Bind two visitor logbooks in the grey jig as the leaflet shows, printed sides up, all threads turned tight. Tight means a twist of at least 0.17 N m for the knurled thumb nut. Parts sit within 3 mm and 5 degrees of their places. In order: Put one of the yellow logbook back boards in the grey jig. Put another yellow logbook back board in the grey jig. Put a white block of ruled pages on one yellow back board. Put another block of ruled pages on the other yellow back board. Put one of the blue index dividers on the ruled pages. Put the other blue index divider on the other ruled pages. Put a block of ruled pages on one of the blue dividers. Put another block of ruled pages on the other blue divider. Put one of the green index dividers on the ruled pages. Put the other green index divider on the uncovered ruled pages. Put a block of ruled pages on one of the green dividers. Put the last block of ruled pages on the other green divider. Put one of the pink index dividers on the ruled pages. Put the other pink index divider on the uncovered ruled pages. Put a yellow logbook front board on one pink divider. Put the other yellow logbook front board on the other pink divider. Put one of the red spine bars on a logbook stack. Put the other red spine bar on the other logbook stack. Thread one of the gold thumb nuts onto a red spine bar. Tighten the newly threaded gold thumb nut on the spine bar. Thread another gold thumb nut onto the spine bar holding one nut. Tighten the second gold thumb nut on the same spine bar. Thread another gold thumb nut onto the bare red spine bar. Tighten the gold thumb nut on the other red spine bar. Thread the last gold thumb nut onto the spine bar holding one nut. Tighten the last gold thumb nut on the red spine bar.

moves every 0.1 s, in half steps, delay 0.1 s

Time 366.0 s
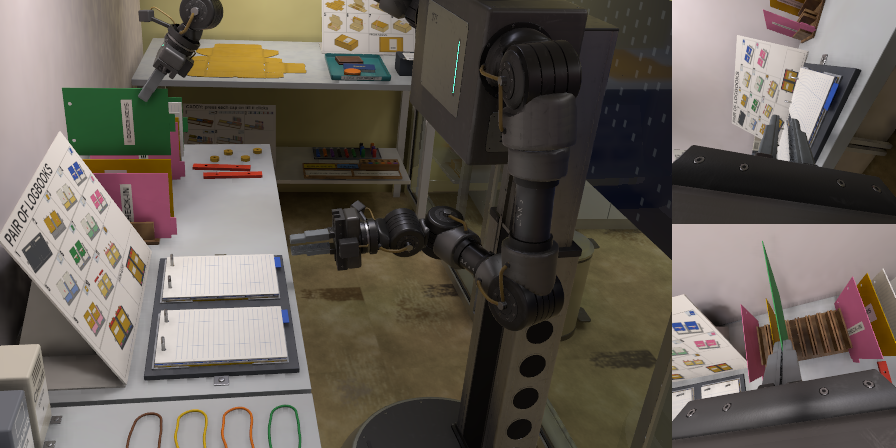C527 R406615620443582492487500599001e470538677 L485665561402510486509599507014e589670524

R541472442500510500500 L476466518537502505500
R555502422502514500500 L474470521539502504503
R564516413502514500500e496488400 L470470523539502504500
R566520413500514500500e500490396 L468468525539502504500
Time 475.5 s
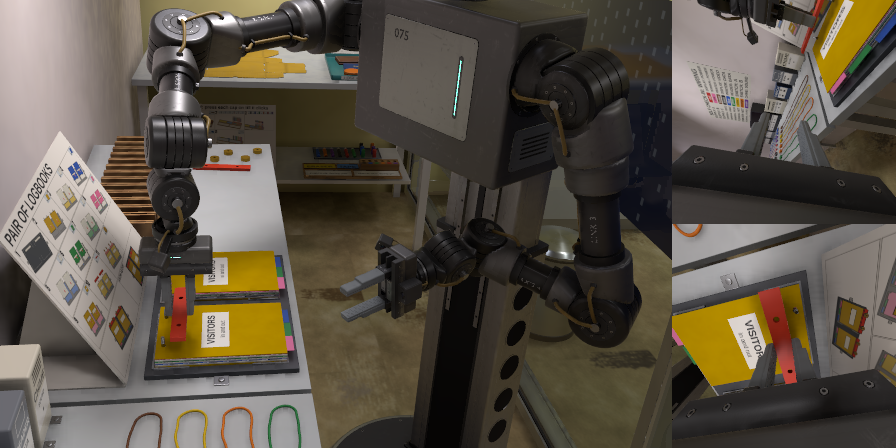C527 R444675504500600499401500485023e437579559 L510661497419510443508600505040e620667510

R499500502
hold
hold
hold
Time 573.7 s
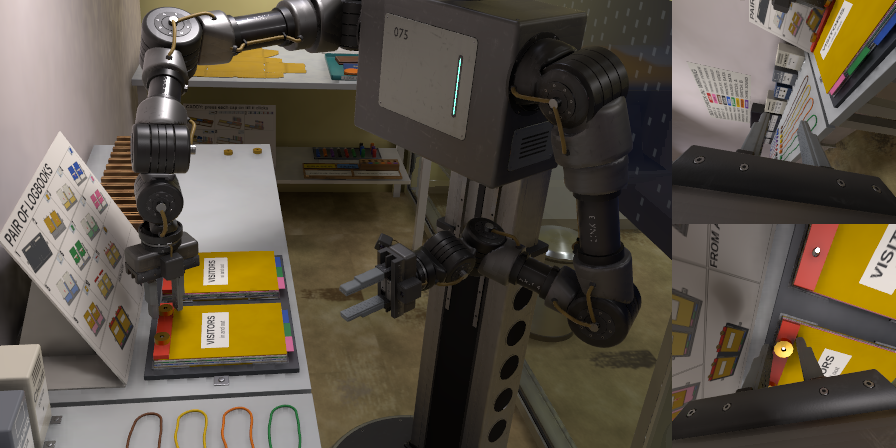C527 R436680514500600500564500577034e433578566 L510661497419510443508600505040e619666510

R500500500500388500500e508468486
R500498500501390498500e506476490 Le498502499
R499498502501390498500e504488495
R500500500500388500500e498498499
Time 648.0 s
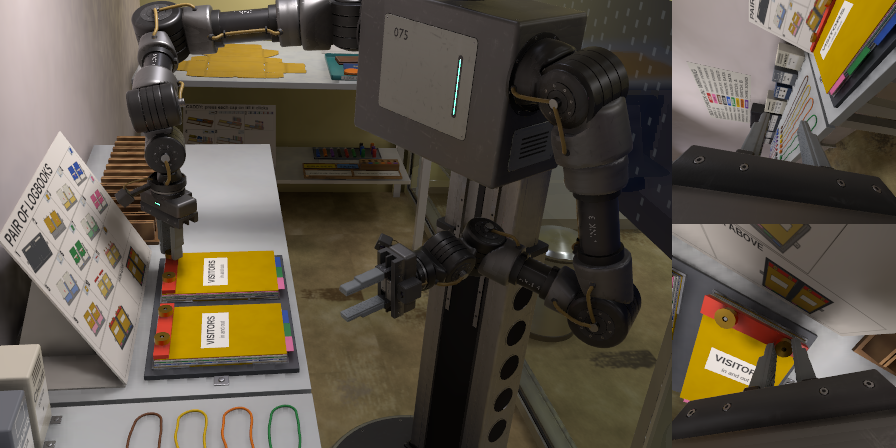C527 R429680561500600500445500584022e418586615 L510661497419510443508600505040e619666509

R500502500499612502500
R500502500500612500500
R500502500500612500500e500496496
R500502500500612500500e498486493
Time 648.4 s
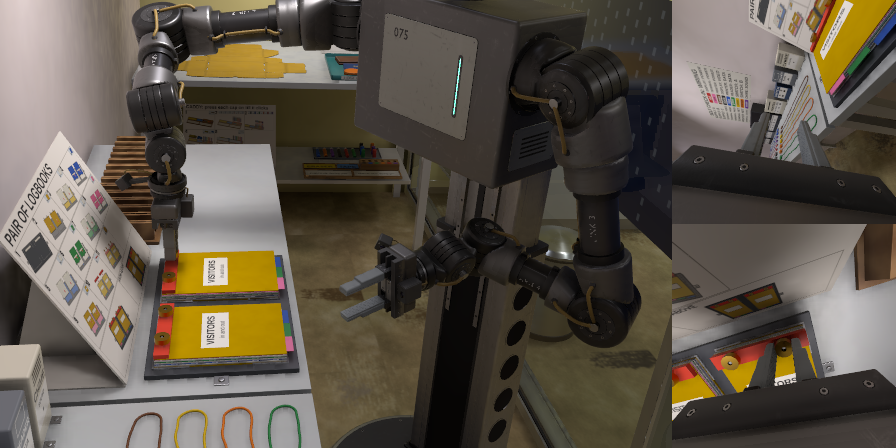C527 R429680561500600500515500599022e418586615 L510661497419510443508600505040e619666509

R500502500500612500500
R500502500499612502500
R500502500499612502500e499498502
R499502502500612500500
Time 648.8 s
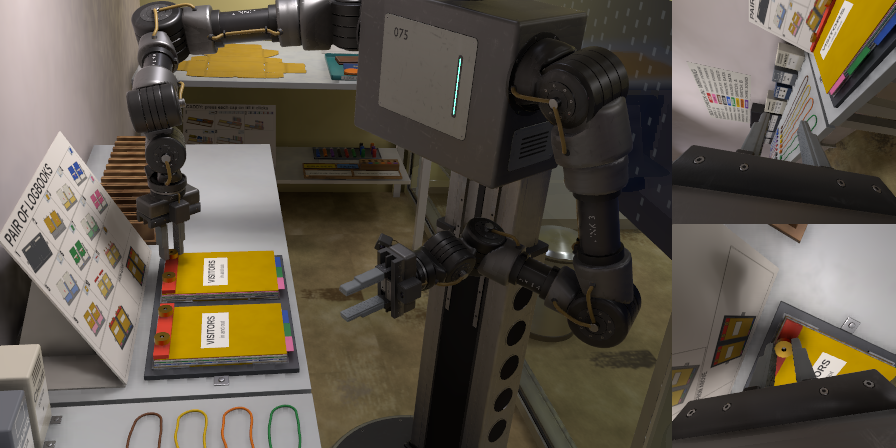C527 R429680561500600500582500557022e418586614 L510661497419510443508600505040e619666509

R499502502500614500500e500500500
R499502502500614500500
R500502500499612502500e500496496
R500502500499612502500
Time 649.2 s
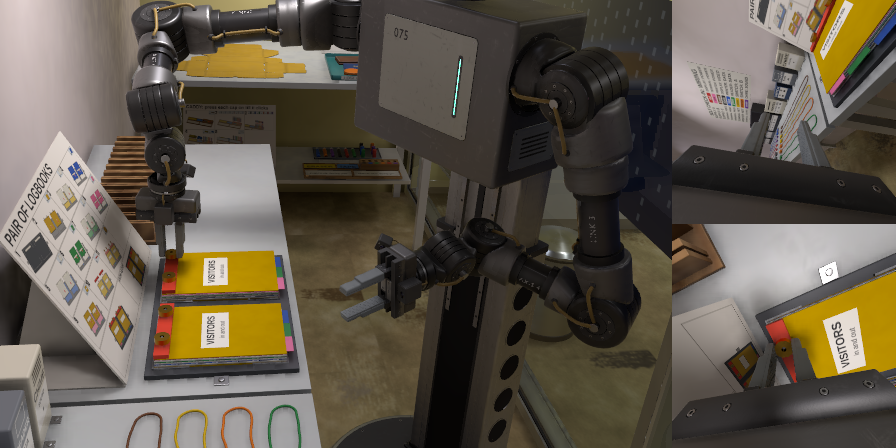C527 R429680561500600500597500477022e418586614 L510661497419510443508600505040e619667509

R500502500500614500500e500500500
R502502501500612500500
R502500501499604502500
R502500501500568500500
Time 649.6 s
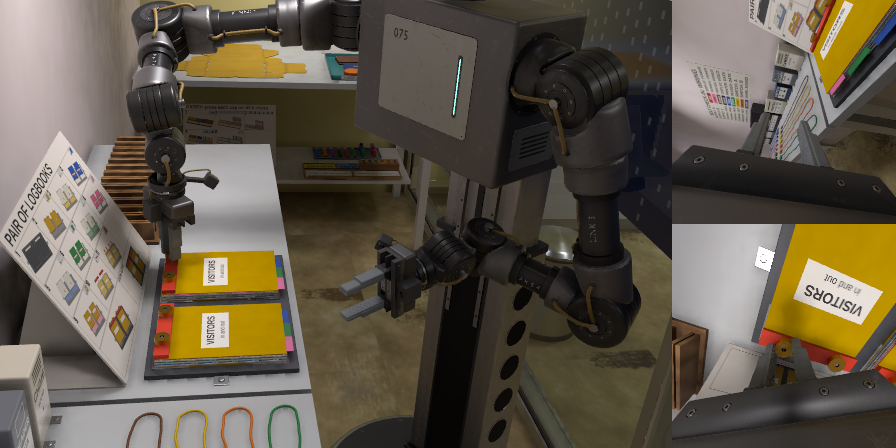C527 R429680561499600500545501411022e418587615 L510661497419510443508600505040e619667509

R502500501500524500500
hold
hold
R502502501500500500511
hold
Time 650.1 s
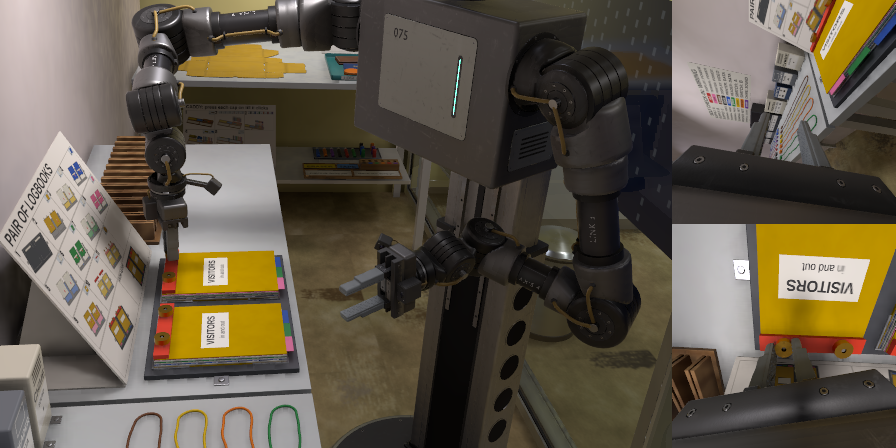C527 R429680561499600500540501409022e418588615 L510661497419510443508600505040e619667509

hold
R500500500
R498498499500492500500
R498498499500454500500
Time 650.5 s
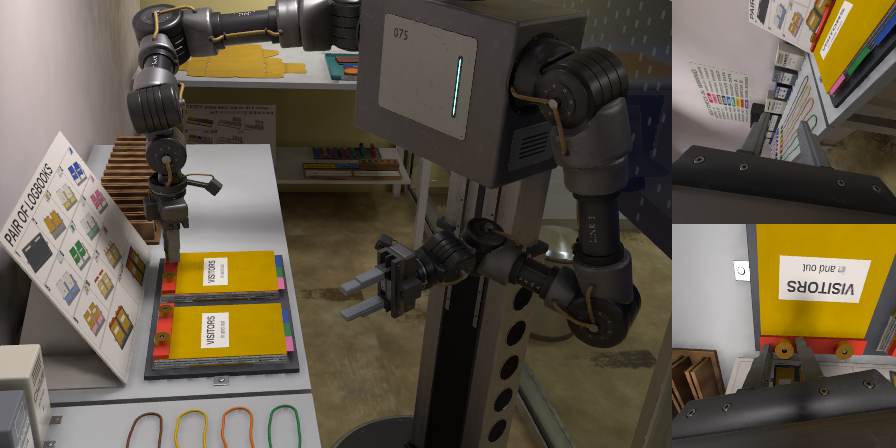C527 R429680561499600501541501409033e418588615 L510661497419510443508600505040e619667509

R500500500500412500500e499488497
R502500501500390500500
R500500500501388498500
R500500500501388498500e498484493
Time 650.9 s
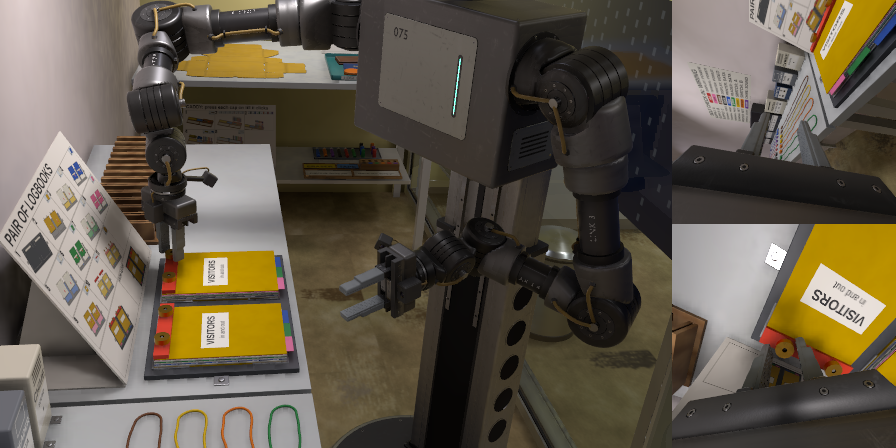C527 R429680561499600500587501451033e418586615 L510661497419510443508600505040e619666509

R500498500500390500500
R500498500500388500500
R500500500500388500500
R500500500500388500500e499482491
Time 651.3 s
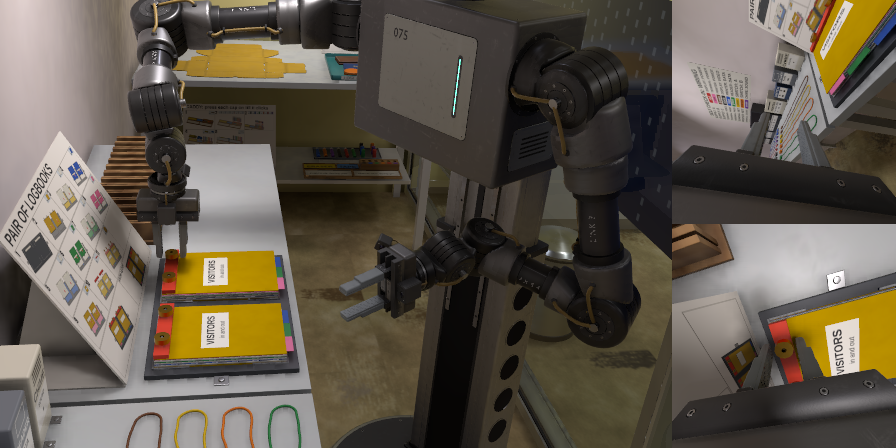C527 R429680561500600500591500541033e418583614 L510661497419510443508600505040e619666509

R500500500500388500500
R501500498500388500500
R502500501502388501500
R500500500502390501500
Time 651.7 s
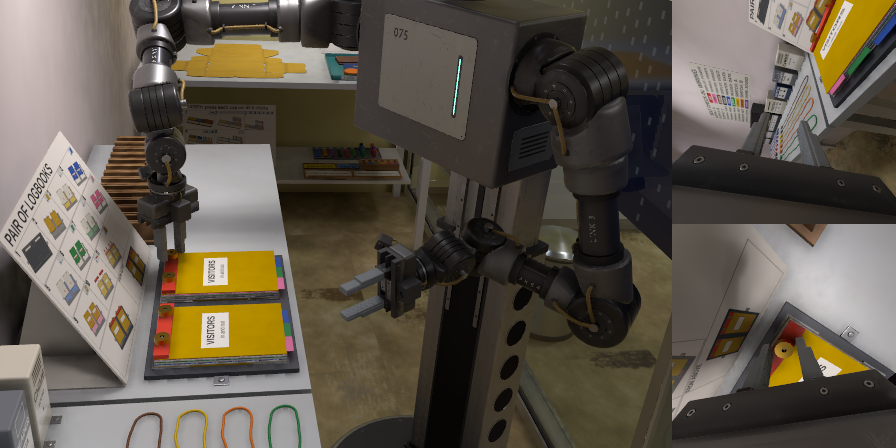C527 R429680561500600500532500595033e418580612 L510661497419510443508600505040e619666509

R500498500500388500500e500480489
R500500500501388498500
R500500500501388498500
R500500500500388500500
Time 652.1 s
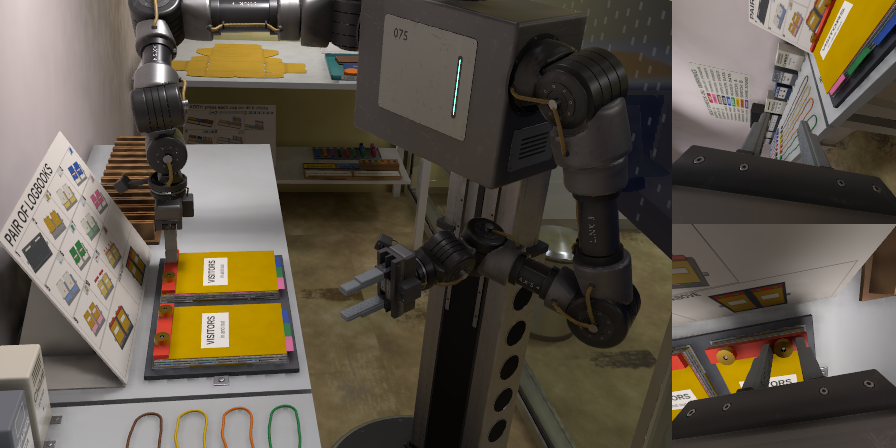C527 R429680561500600501461499592033e418576610 L510661497419510443508600505040e619667509

R500500500500388500500
R500498500500388500500
R500498500500388500500e500500500
R500500500501388498500
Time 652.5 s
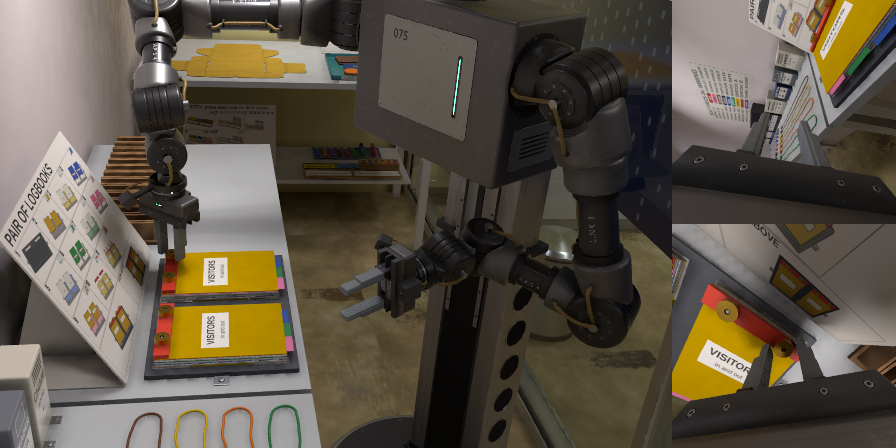C527 R429680561499600500406499534033e418575609 L510661497419510443508600505040e619667509

R500502500501388498500
R501500498500388500500e499502502 Le500498500
R500500500500386500500
R499500502500388500500
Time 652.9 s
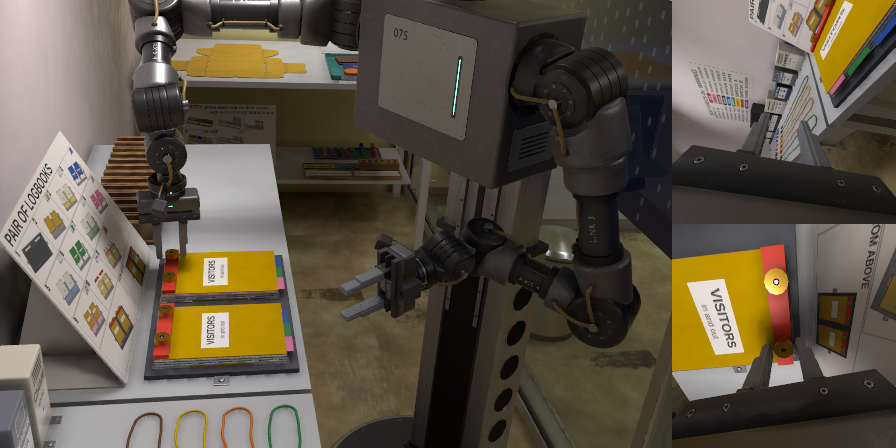C527 R429680561499600500411500454033e418575609 L510661497419510443508600505040e619666509

R500498500500388500500e499504502
R502500501503388499500
R500500500503394499500
R499498497500432500500
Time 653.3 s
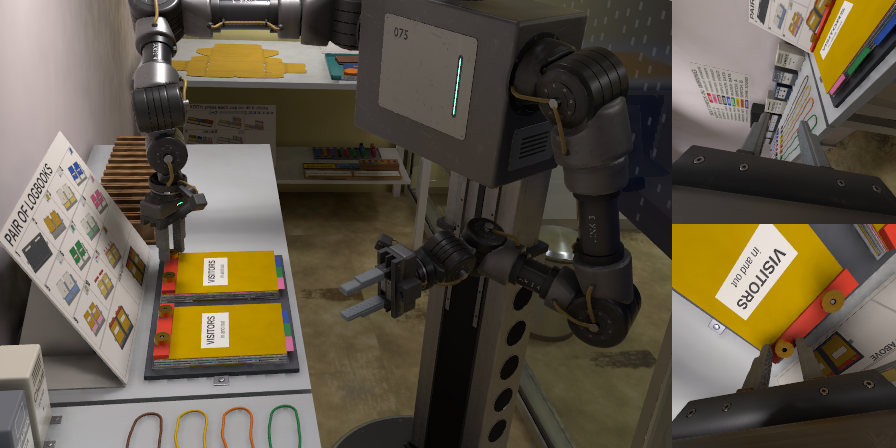C527 R429680561500600501473501404033e418574608 L510661497419510443508600505040e619666509

R500500500
hold
R499500502500500500479
hold
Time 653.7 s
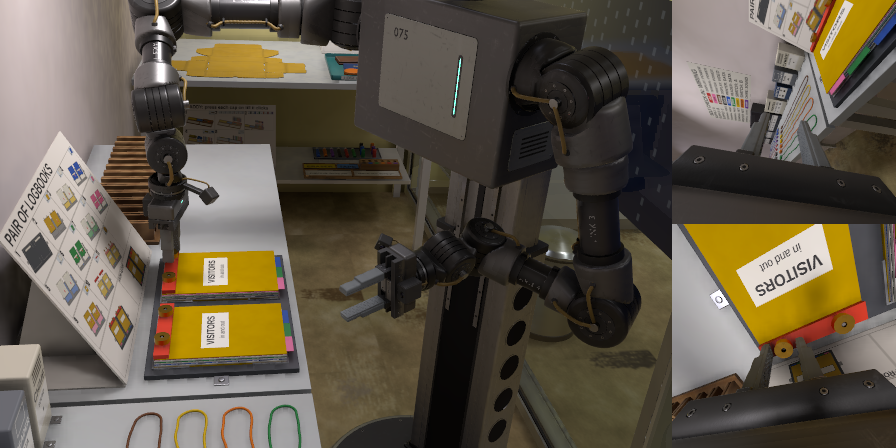C527 R429680561499600500493500400033e418574608 L510661497419510443508600505040e619666509

hold
hold
R502500501500508500500
R502500501500546500500
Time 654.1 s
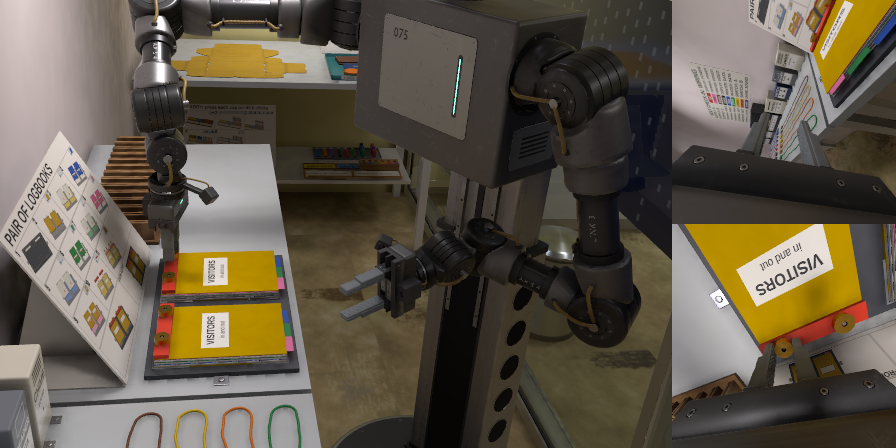C527 R429680561499600500493500400024e418574609 L510661497419510443508600505040e619666509

R500500500500588500500
R500500500500608500500
R500500500500612500500
R500500500499614502500e500512506
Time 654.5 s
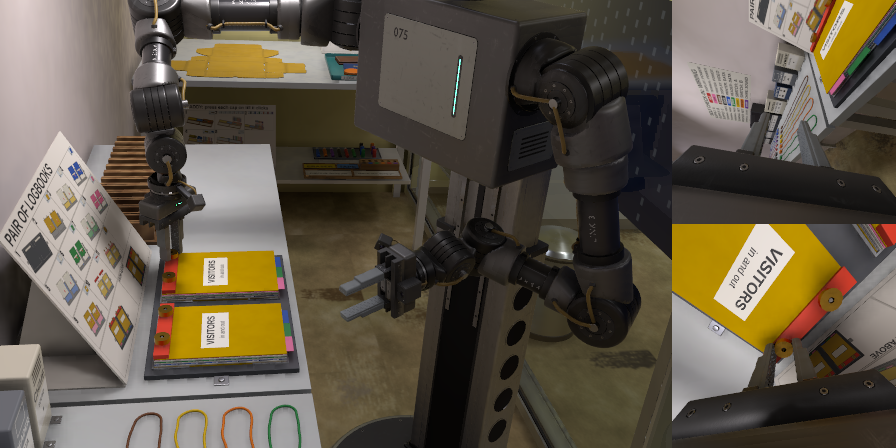C527 R429680561500600501435500424024e418578610 L510661497419510443508600505040e619666509

R500500500499612502500
R500500500499612502500
R500500500497610501500
R500500500497612501500e500510504
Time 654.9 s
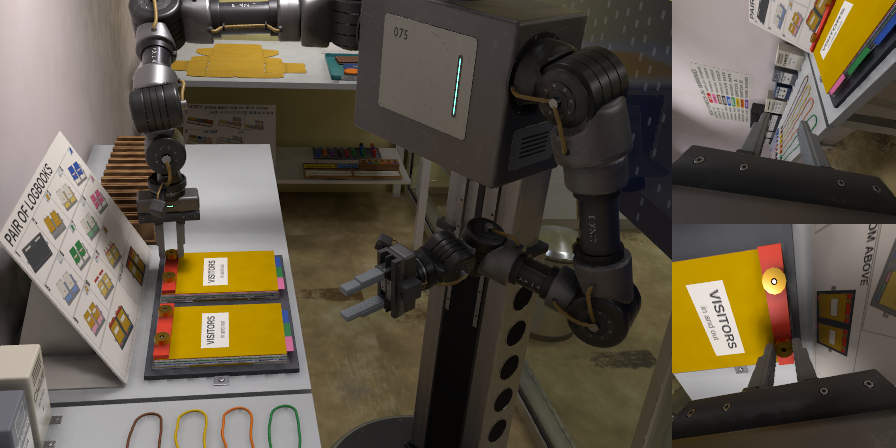C527 R429680561500600501400500496024e418581612 L510661497419510443508600505040e619666509

R500500500499614502500
R500500500500614500500
R500500500500612500500
R500500500499612502500
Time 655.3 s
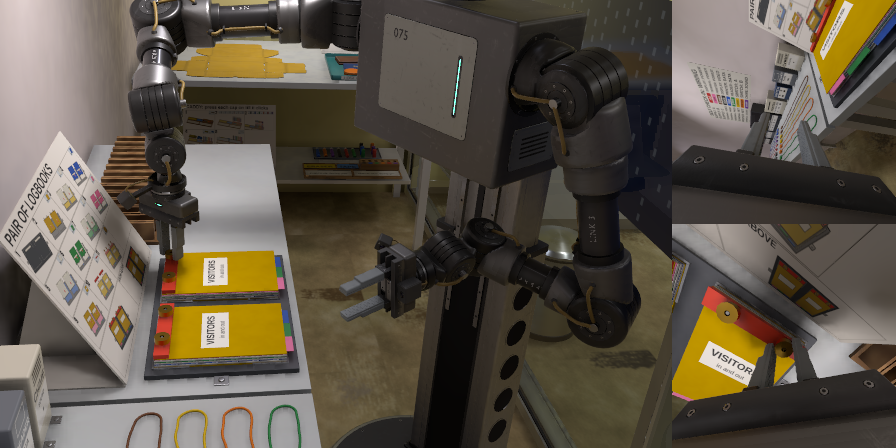C527 R429680561500600500430500571024e418583614 L510661497419510443508600505040e619667509

R500500500499612502500
R500500500500612500500e501510503
R500500500500612500500
R500500500500612500500
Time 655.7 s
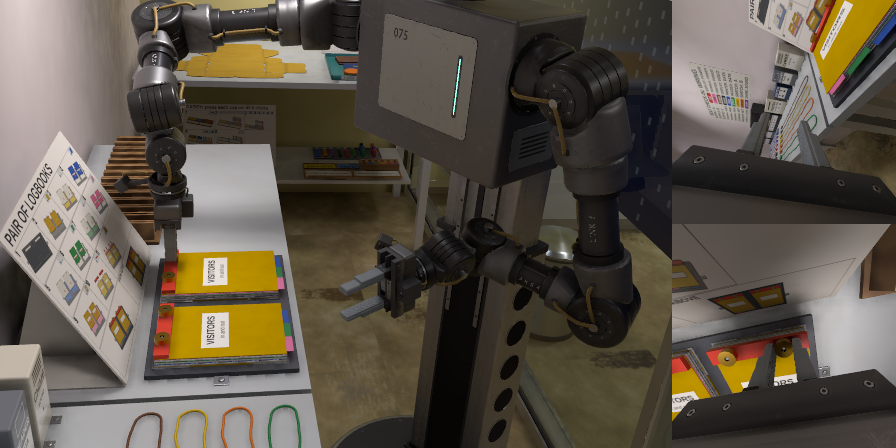C527 R429680561500600500505500600024e418586615 L510661497419510443508600505040e619666509

R500500500500612500500e500496496
R500500500500614500500e498488493
R502500501500614500500
R502500501500612500500
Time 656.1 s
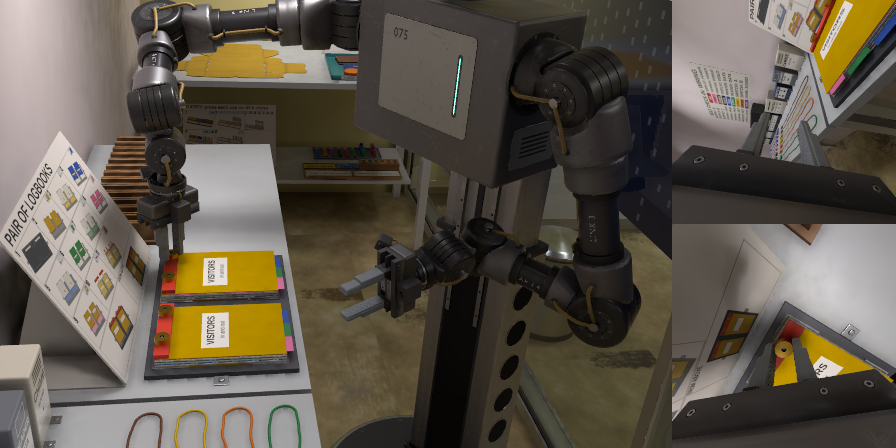C527 R429680561500600500577500564024e418586614 L510661497419510443508600505040e619667509

R499500502499612502500e500496500
R499500502499612502500e499488497
R500500500500612500500
R500500500500612500500
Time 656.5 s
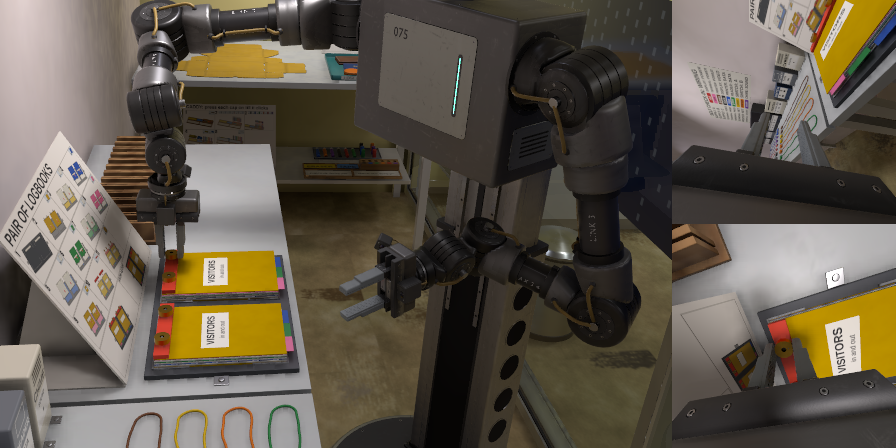C527 R429680561500600500599500487024e418586615 L510661497419510443508600505040e619666509

R500500500500614500500
R502500501499612502500e501508503
R502500501499604502500
R502500501500566500500
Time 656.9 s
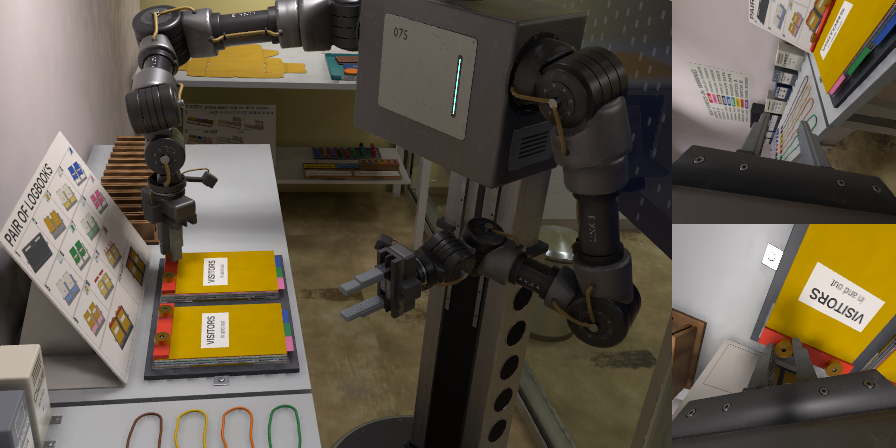C527 R429680561499600500558501418024e418589615 L510661497419510443508600505040e619666509

R502500501500526500500
R502500501500504500500
hold
R502500501500498500510
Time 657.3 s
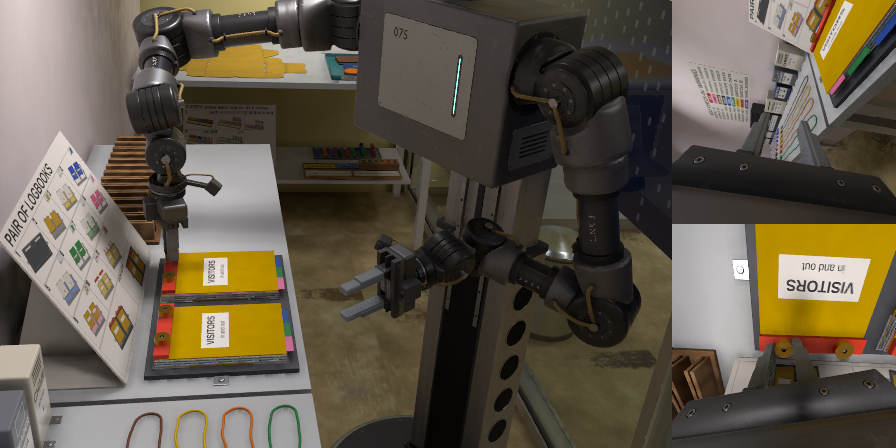C527 R429680561499600500540500408024e418589616 L510661497419510443508600505040e619666509

R502500501500498500509
hold
R500500500
R498500499500492500500
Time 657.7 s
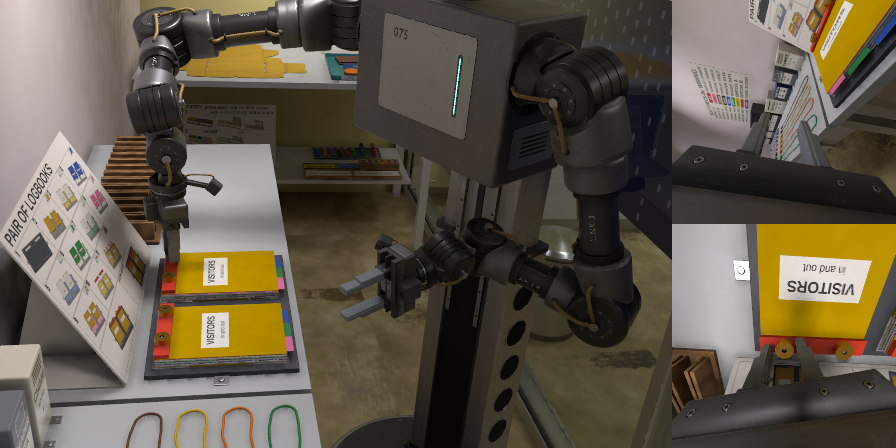C527 R429680561499600500541500409033e418589616 L510661497419510443508600505040e619666509

R500500500501454498500
R500498500501414498500
R500498500500394500500e498484495
R500500500500390500500
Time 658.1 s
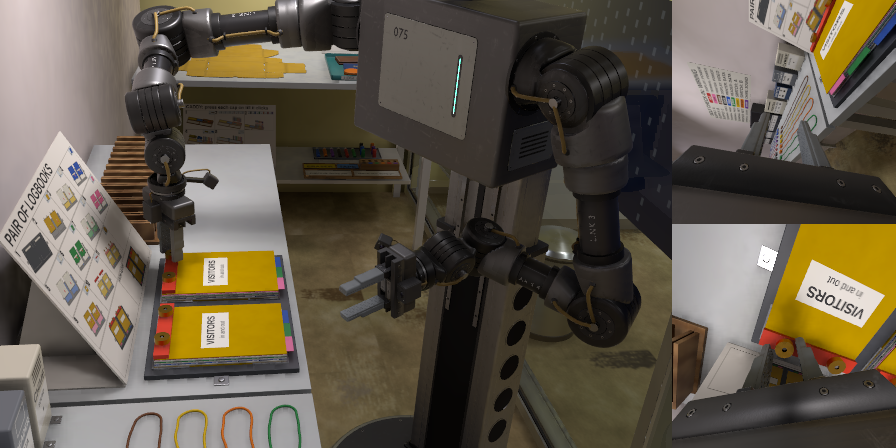C527 R429680561500600500581500441033e418588615 L510661497419510443508600505040e619666509

R500500500500386500500
R501500498500386500500
R500500500500388500500e499486491
R500500500502388501500
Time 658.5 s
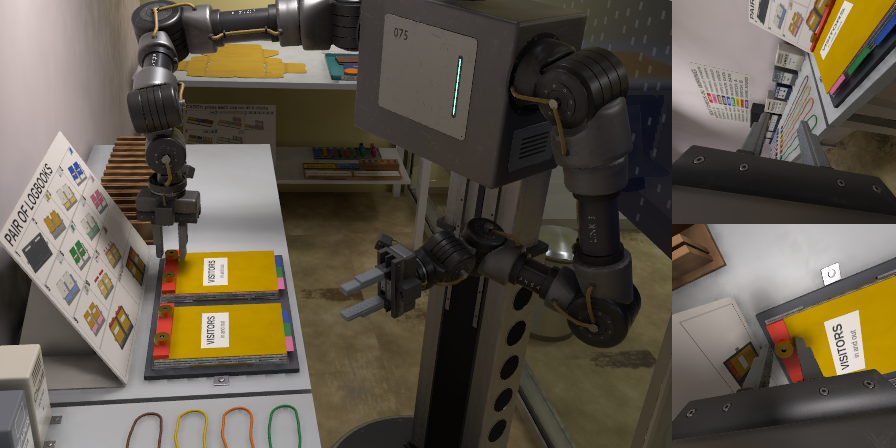C527 R429680561500600500598500521033e418585614 L510661497419510443508600505040e619666509

R500498500500388500500
R502500501501388498500e499484491
R499500502501388498500
R500500500500388500500
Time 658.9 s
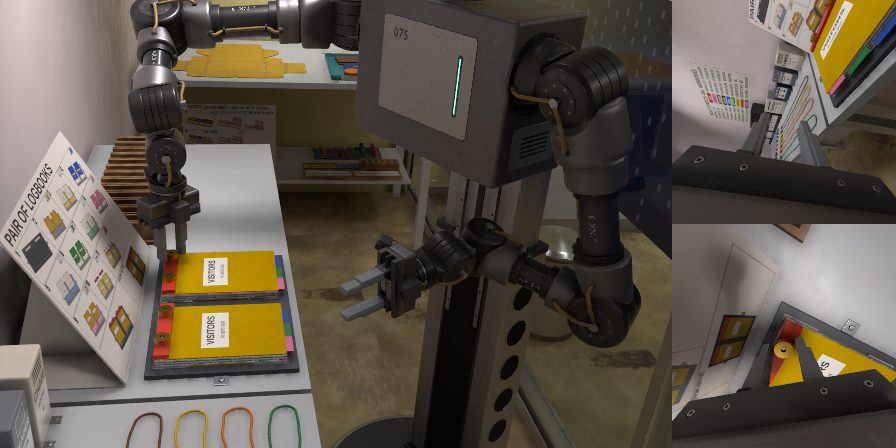C527 R429680561500600501551500586033e418582613 L510661497419510443508600505040e619666509

R500500500500388500500
R500498500500388500500e500484489
R500498500500388500500
R501500498500388500500
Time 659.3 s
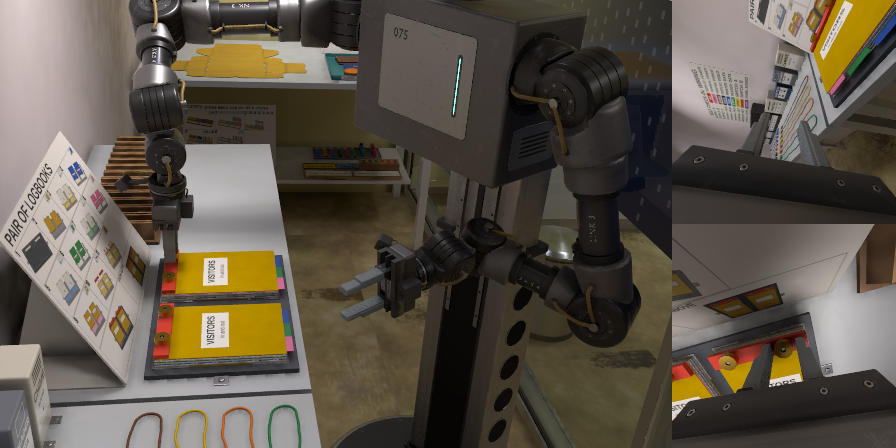C527 R429680561500600500471500596033e418579611 L510661497419510443508600505040e619666509

R500500500500388500500
R500500500500388500500e501482492
R502500501501388498500
R500498500501390498500
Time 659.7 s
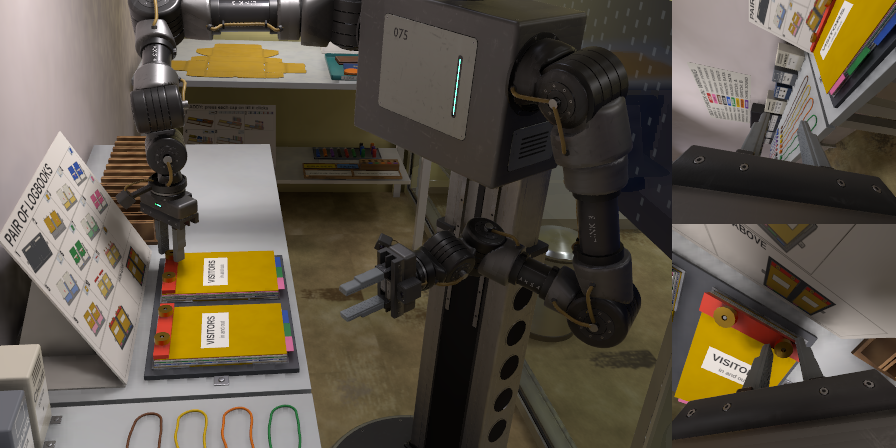C527 R429680561500600500410500543033e418576609 L510661497419510443508600505040e619667509

R500498500500388500500e498498499
R500500500500386500500
R500502500500386500500
R498500499500390500500e500502500
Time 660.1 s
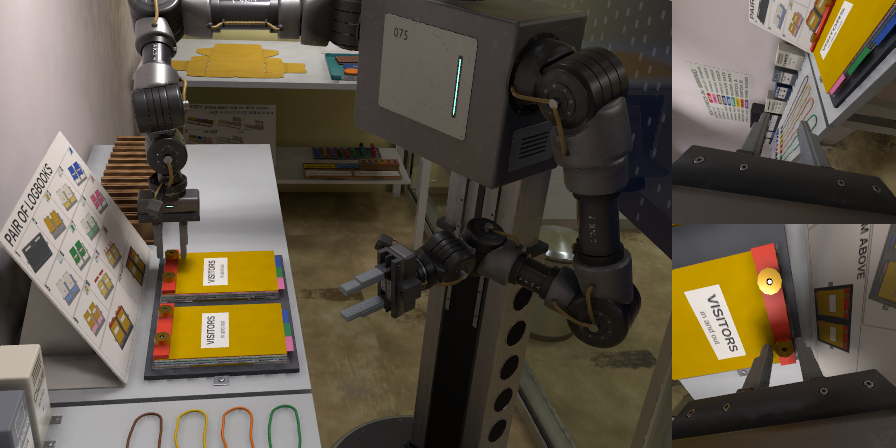C527 R429680561500600500407500463033e418575609 L510661497419510443508600505040e619666509

R500498500500388500500
R502500501501388498500
R500500500501386498500
R500500500500396500500
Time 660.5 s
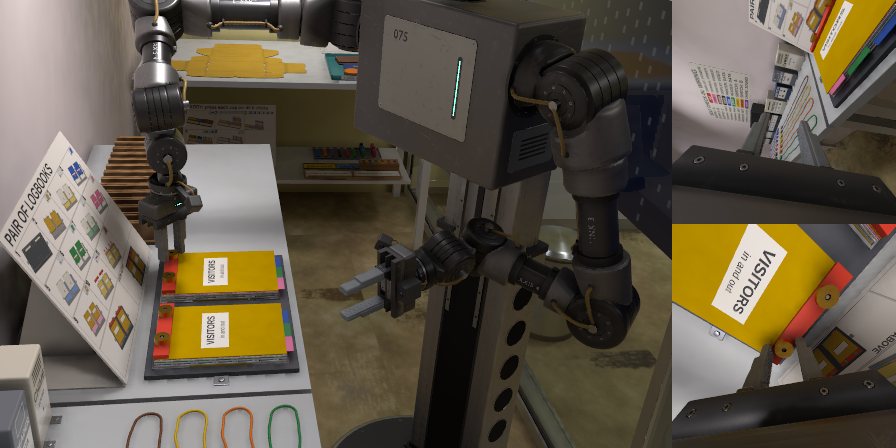C527 R429680561500600500474500404033e418574608 L510661497419510443508600505040e619667510

R500498500500434500500
R500500500500474500500
R500500500
R500500500500500500479
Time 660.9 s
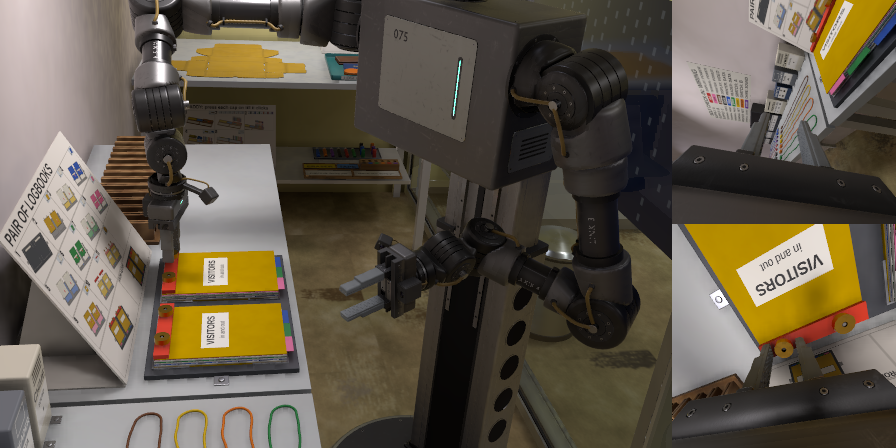C527 R429680561500600500494500400033e418573608 L510661497419510443508600505040e619667510

hold
hold
hold
R502500501500508500500
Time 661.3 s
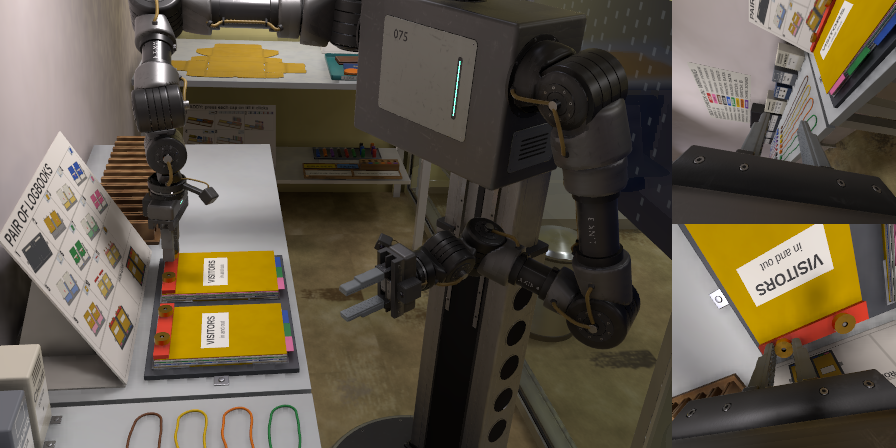C527 R429680561500600500494500400024e418573608 L510661497419510443508600505040e619667510

R502500501500548500500
R502500501500588500500
R500500500500608500500
R500500500500612500500
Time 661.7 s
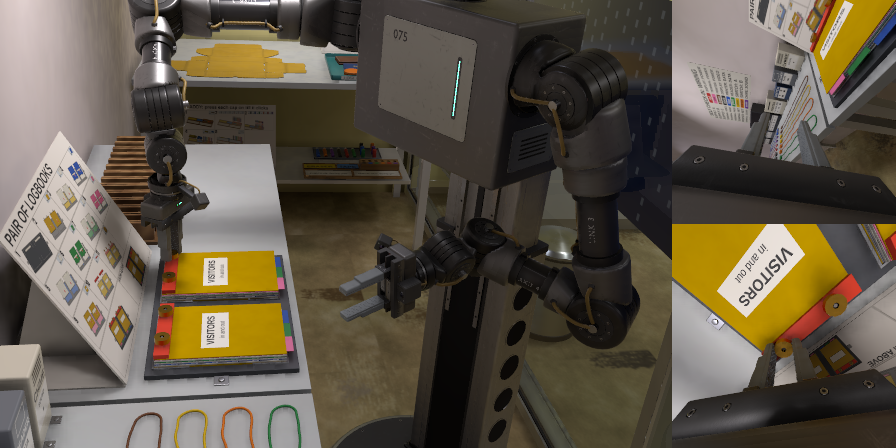C527 R429680561500600500444500417024e418575609 L510661497419510443508600505040e619667510

R500500500500612500500
R500500500499614502500
R500500500499612502500e500508506
R500500500499612502500
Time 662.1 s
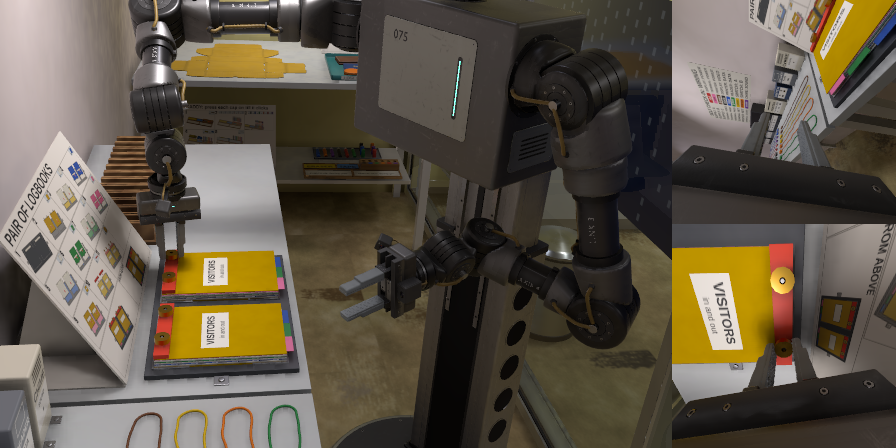C527 R429680561500600500400500496024e418579611 L510661497419510443508600505040e619667509

R500500500500612500500
R500500500500612500500
R500500500499614502500
R500500500499612502500e500510504
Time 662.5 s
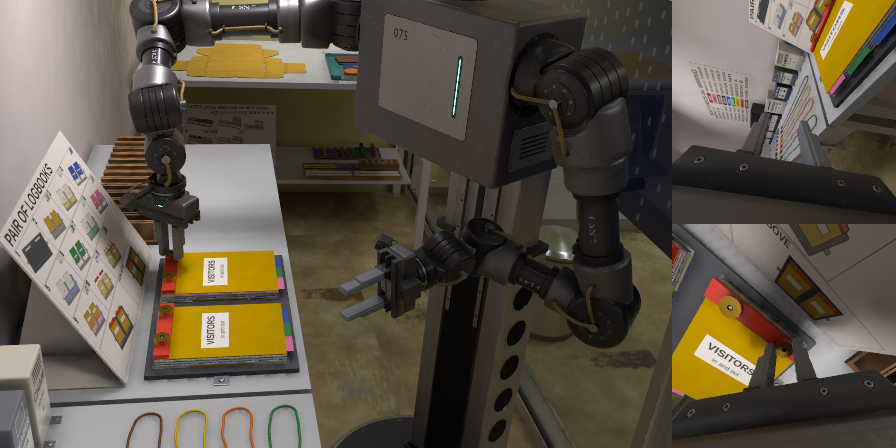C527 R429680561500600500423500564024e418582613 L510661497419510443508600505040e619667509

R500500500500612500500
R500500500500614500500
R500500500500612500500
R500500500499612502500
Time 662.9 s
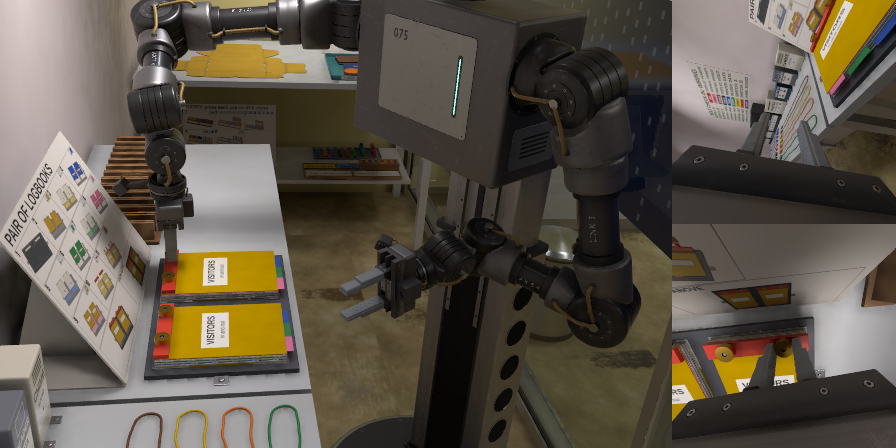C527 R429680561500600500495500600024e418585614 L510661497419510443508600505040e619667509

R500500500499612502500e501510503
R500500500500612500500
R502500501500612500500e500506504
R502500501500612500500e499492497
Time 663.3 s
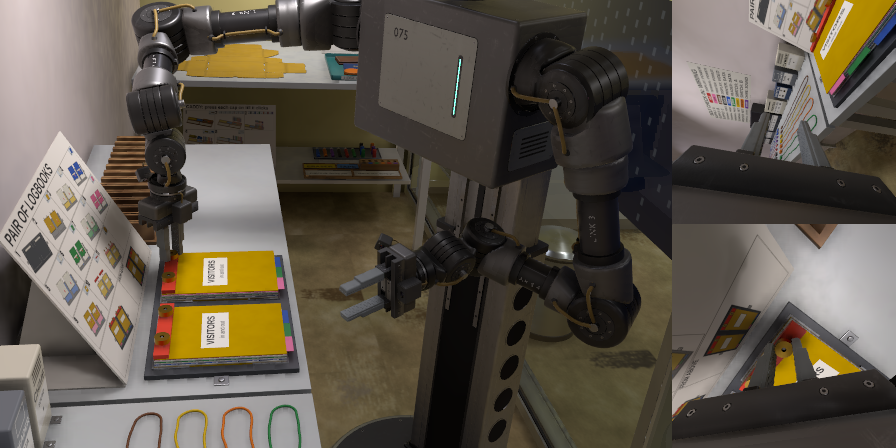C527 R429680561500600500570500572023e418587615 L510661497419510443508600505040e619666509

R502500501500612500500
R502500501500612500500
R500500500499614502500e500504504
R500500500499614502500e499488497
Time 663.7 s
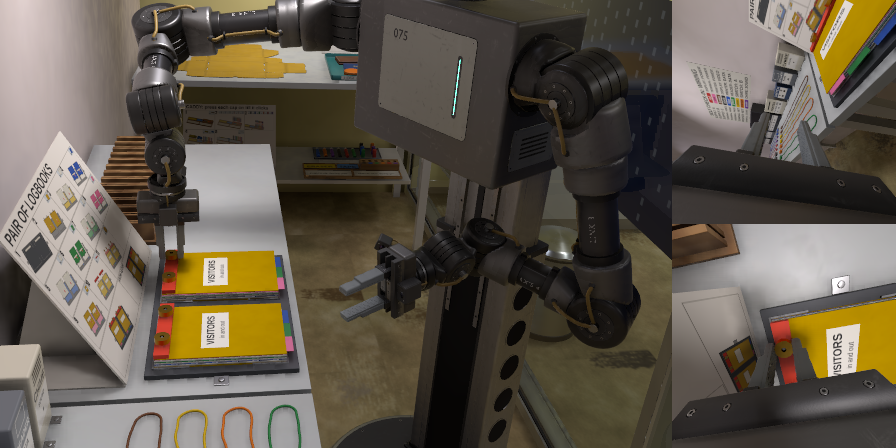C527 R429680561500600500600500497023e418587615 L510661497419510443508600505040e619667509

R500500500500612500500
R500500500500612500500e500502500
R500500500500612500500
R500500500500606500500
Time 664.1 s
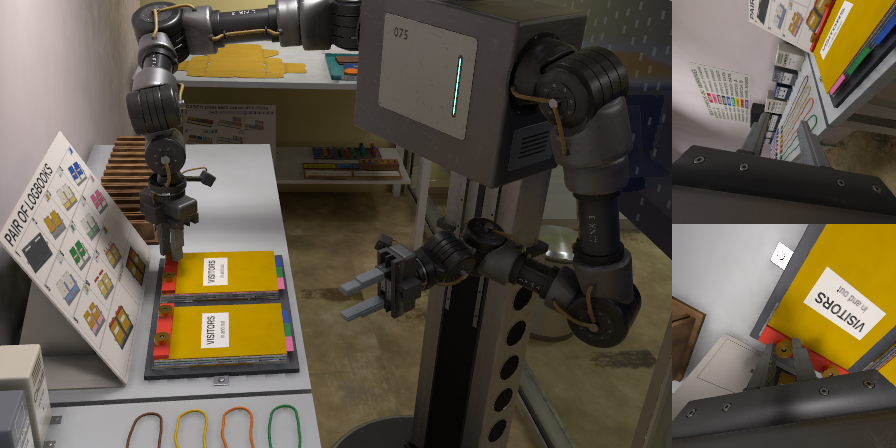C527 R429680561500600500565500424023e418587615 L510661497419510443508600505040e619666509

R500500500499566502500
R500500500499524502500
R502500501500504500500
hold
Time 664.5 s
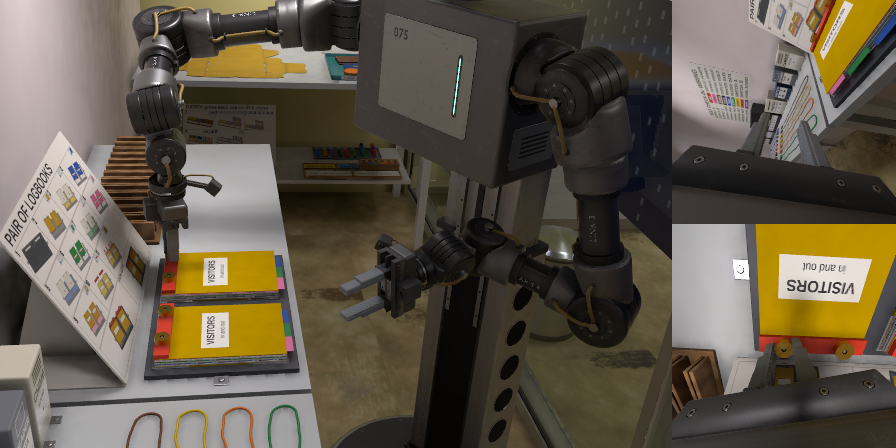C527 R429680561499600500540501409023e418589615 L510661497419510443508600505040e619666509

R502500501500500500510
hold
hold
hold
R498500499500492500500
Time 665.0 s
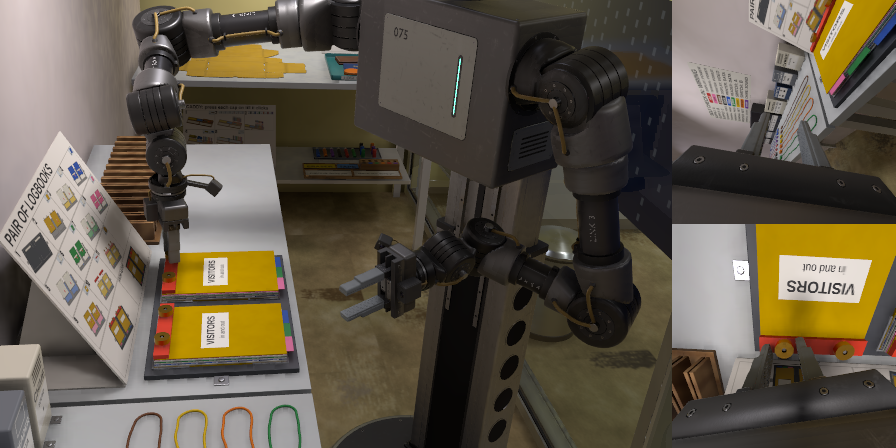C527 R429680561499600500540501409033e418589615 L510661497419510443508600505040e619666509

R498500499500454500500
R500500500501412498500e498486493
R502498501501392498500
R500498500500390500500
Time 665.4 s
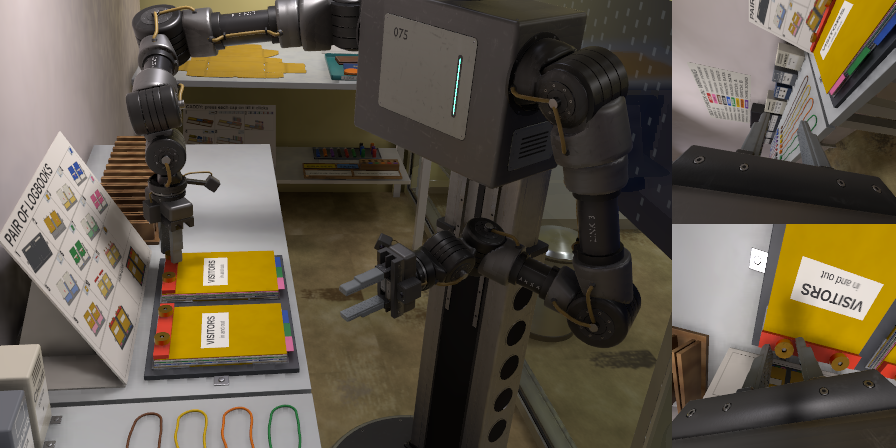C527 R429681561500600501575500434033e418587615 L510661497419510443508600505040e619666509

R500500500500388500500
R500500500500388500500e498484493
R500498500500388500500
R500498500500388500500
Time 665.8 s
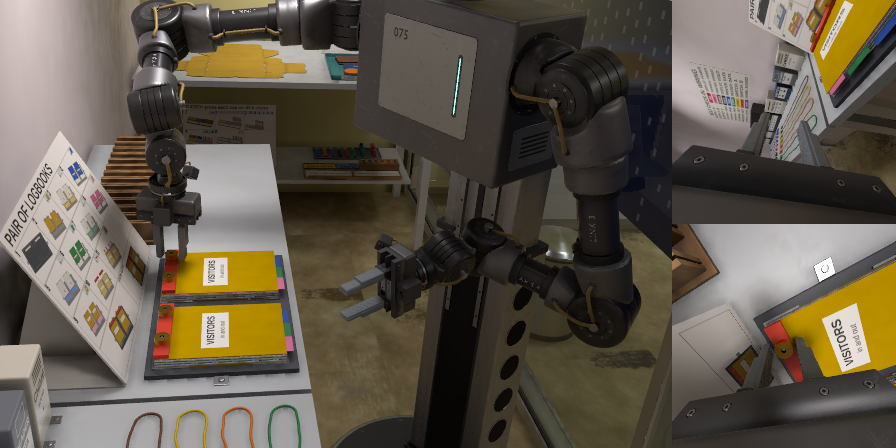C527 R429680561500600500599500510033e418584614 L510661497419510443508600505040e619667509

R500500500500388500500
R500500500502388501500e499484491
R500500500502388501500
R501500498501388498500
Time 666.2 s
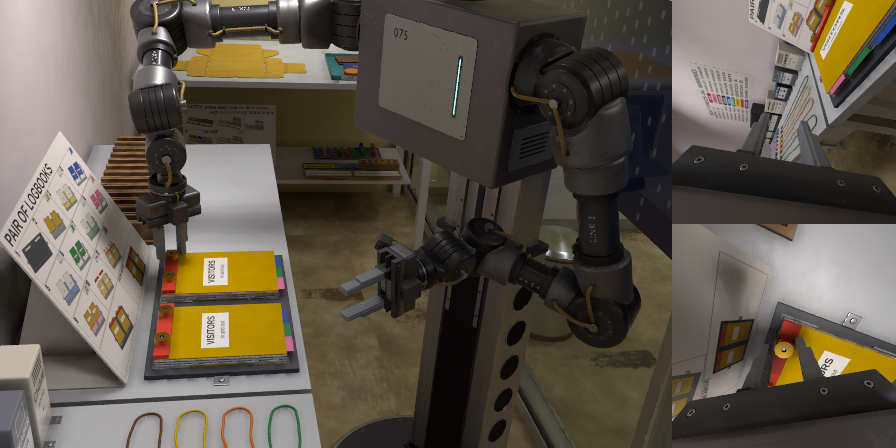C527 R429680561499600500560500580033e418581612 L510661497419510443508600505040e619666509

R500500500501388498500e500486496
R500500500500388500500
R500498500500388500500
R500500500500388500500e500482494
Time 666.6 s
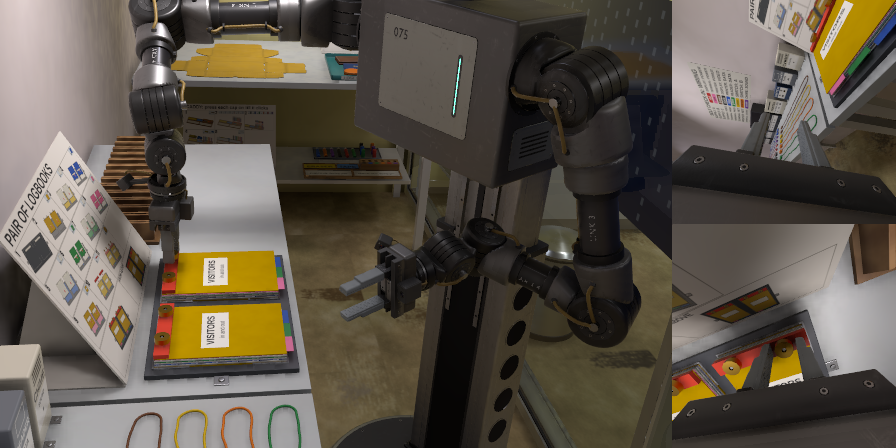C527 R429681561500600500481499598033e418579611 L510661497419510443508600505040e619666509

R500500500500386500500
R500498500500388500500
R500498500501388498500
R500500500501388498500e499500497
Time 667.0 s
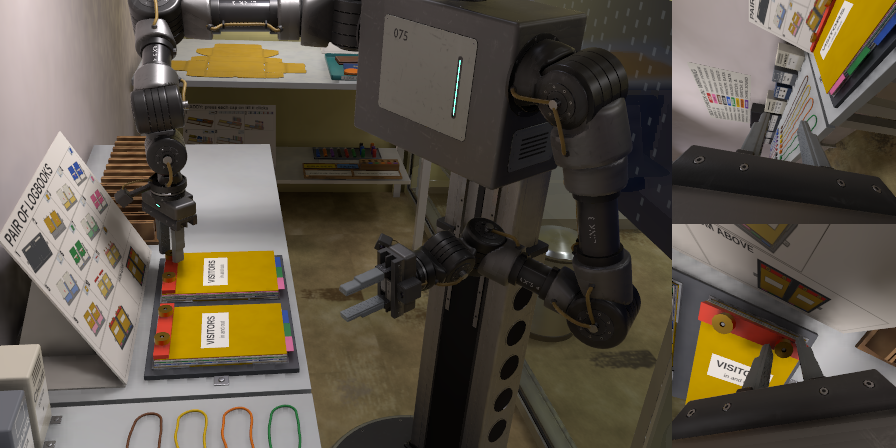C527 R429680561500600500415500553033e418575609 L510661497419510443508600505040e619667509

R500500500500388500500
R500500500500388500500
R500500500500388500500e500500500 Le500498500
R500500500500388500500
